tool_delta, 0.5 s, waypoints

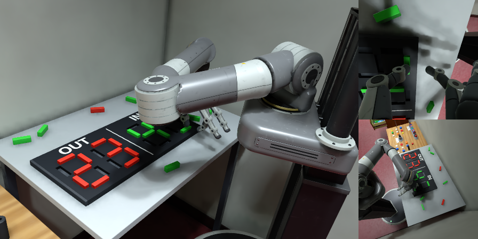R 121 583 1041, 5 100 -4, 80 -6 -59, 37, tips 0 -32 176, 30 125 156, 0 28 178, -30 122 159. Camera 1439, 5 48 88, 99 -11 0

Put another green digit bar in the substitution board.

R567485479499500500499t500501499i500499500m500500500r500503497
